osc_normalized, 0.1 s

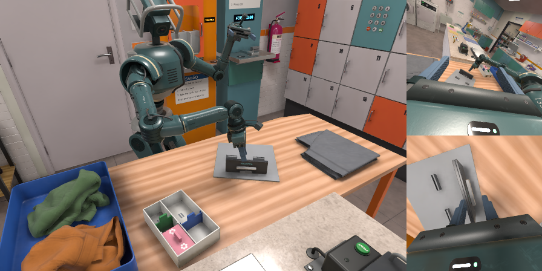R 529 -289 958, 25 3 -97, 15 -99 0, 36. L 412 238 1337, 41 -91 -7, -89 -41 21, 110. Base. Camera 634 -1119 1536, -28 82 -50, 95 31 -2

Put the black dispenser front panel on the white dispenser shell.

[0.012, 0.037, -0.017, -0.003, 0.000, 0.009, 0.34, 0.000, 0.000, 0.000, 0.000, 0.000, 0.000, -1.00, 0.000, 0.000, 0.000]
